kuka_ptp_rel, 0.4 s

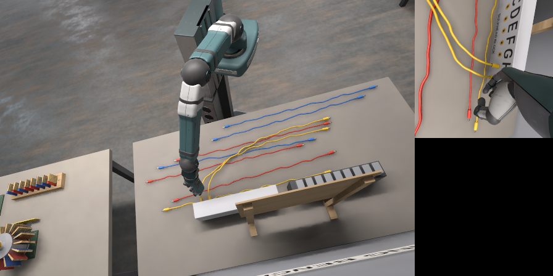R joints 91 68 76 16 -85, 14 -637 908, -60 -23 -76, 79 -30 -53, 6, tips 18 32 106, 18 62 108, 7 43 74. Torso joints 817. Base. Camera 380 -789 2004, -30 35 -89, 93 33 -18

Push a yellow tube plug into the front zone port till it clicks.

PTP_REL {A1 2.77, A2 2.64, A3 -4.16, A4 -3.13, A5 13.07}
